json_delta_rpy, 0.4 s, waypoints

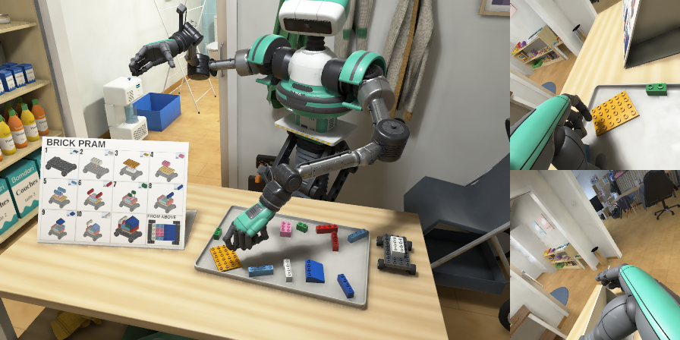R 569 -209 436, 65 68 -34, 71 -70 -3, 96, tips 15 -12 123, 21 106 124, 4 106 125, -13 107 122, -28 104 102. L 639 247 52, -1 -1 -100, -94 35 0, 35, tips 15 -12 111, 15 -81 112, 6 -44 74, -10 -40 66, -22 -39 60. Camera 1230 801 732, -65 -58 -48, -67 74 2

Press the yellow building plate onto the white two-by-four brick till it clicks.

{"right": {"position": {"x": -0.3, "y": 0.1, "z": 0.1}, "rotation": {"roll": 0.0, "pitch": 0.0, "yaw": -0.1}}, "left": {"position": {"x": 35.0, "y": -34.8, "z": -2.5}, "rotation": {"roll": 0.0, "pitch": -0.5, "yaw": -5.8}, "thumb": {"thumb_x": -0.4, "thumb_y": 0.0, "thumb_z": 0.1}, "index": {"index_x": -0.1, "index_y": 0.0, "index_z": -0.1}, "middle": {"middle_x": 0.0, "middle_y": -0.2, "middle_z": 0.3}, "ring": {"ring_x": 0.0, "ring_y": -0.1, "ring_z": -0.5}, "little": {"little_x": 0.3, "little_y": -0.1, "little_z": -0.3}}}
